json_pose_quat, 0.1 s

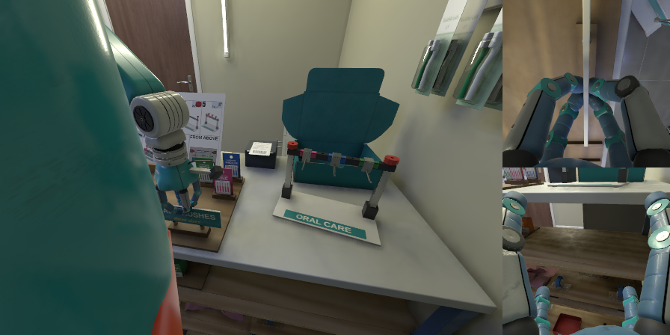R 301 -62 815, 48 88 5, 62 -30 -73, 126, tips 0 -73 123, 72 0 123, 0 72 123, -72 0 123. L 169 427 933, 0 0 -100, 3 -100 0, 4, tips 0 8 121, 9 0 122, 0 -9 122, -9 0 123. Base. Head 57 30. Camera 124 76 1227, 47 73 -50, 84 -54 0
{"right": {"position": [0.301, -0.062, 0.815], "rotation": [0.587, -0.683, -0.087, -0.426], "gripper": 0.126, "thumb": [0.000, -0.073, 0.123], "index": [0.072, 0.000, 0.123], "middle": [0.000, 0.072, 0.123], "ring": [-0.072, 0.000, 0.123]}, "left": {"position": [0.169, 0.427, 0.933], "rotation": [0.001, 1.000, 0.014, 0.000], "gripper": 0.004, "thumb": [0.000, 0.008, 0.121], "index": [0.009, 0.000, 0.122], "middle": [0.000, -0.009, 0.122], "ring": [-0.009, 0.000, 0.123]}, "base": [0.000, 0.000, 0.000], "head": [0.998, 0.527]}

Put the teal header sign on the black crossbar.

{"left": {"position": [0.169, 0.427, 0.941], "gripper": 0.000, "thumb": [0.000, -0.014, 0.104], "index": [-0.025, 0.000, 0.091], "middle": [0.000, 0.025, 0.091], "ring": [0.026, 0.000, 0.091]}, "head": [0.996, 0.527]}
